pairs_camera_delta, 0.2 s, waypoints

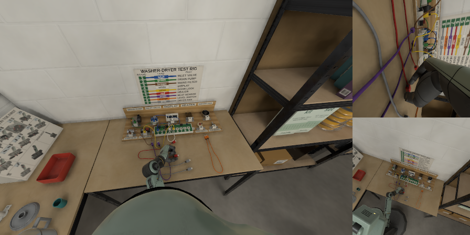R -10 271 839, 71 34 62, -24 -71 66, 14, tips 19 33 148, 20 79 150, 8 52 90, -13 49 80. Base. Head -17 46. Camera 1627, 0 -70 -72

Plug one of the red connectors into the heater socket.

position x=+0 y=+0 z=+0 grip=-14 thumb thumb_x=+2 thumb_y=+18 thumb_z=-5 index index_x=+3 index_y=-19 index_z=-6 middle middle_x=+0 middle_y=-1 middle_z=-4 ring ring_x=+0 ring_y=+0 ring_z=-4 | base forward=+0 left=+0 turn_left=+0.0 | head pan=+0.3 tilt=+0.5
